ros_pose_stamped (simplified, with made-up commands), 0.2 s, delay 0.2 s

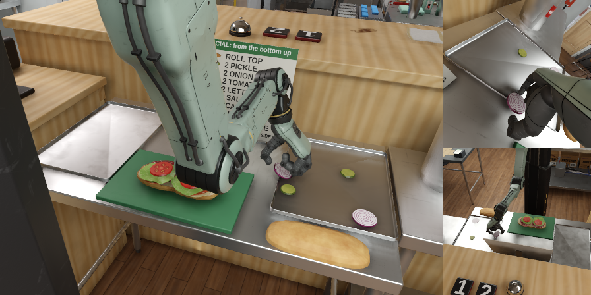R 587 135 24, -13 25 -96, 44 -85 -28, 37, tips 19 18 137, 20 97 140, 8 53 90, -13 49 79. Base. Camera -117 -299 609, 61 58 -54, 70 -71 4
pose: {position: {x: 0.5866, y: 0.1348, z: 0.0235}, orientation: {x: -0.962, y: -0.232, z: 0.032, w: 0.139}}
gripper: {position: 0.0373}
thumb: {thumb_x: 0.0189, thumb_y: 0.0182, thumb_z: 0.1375}
index: {index_x: 0.0196, index_y: 0.0966, index_z: 0.1396}
middle: {middle_x: 0.0080, middle_y: 0.0526, middle_z: 0.0899}
ring: {ring_x: -0.0134, ring_y: 0.0487, ring_z: 0.0794}
base: {forward: 0.0000, left: 0.0000, turn_left: 0.000}

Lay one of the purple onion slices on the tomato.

pose: {position: {x: 0.5795, y: 0.1473, z: 0.0116}, orientation: {x: -0.972, y: -0.234, z: 0.002, w: 0.009}}
gripper: {position: 0.0378}
thumb: {thumb_x: 0.0203, thumb_y: 0.0174, thumb_z: 0.1375}
index: {index_x: 0.0196, index_y: 0.0958, index_z: 0.1394}
middle: {middle_x: 0.0080, middle_y: 0.0526, middle_z: 0.0895}
ring: {ring_x: -0.0134, ring_y: 0.0487, ring_z: 0.0788}
base: {forward: 0.0000, left: 0.0000, turn_left: 0.001}
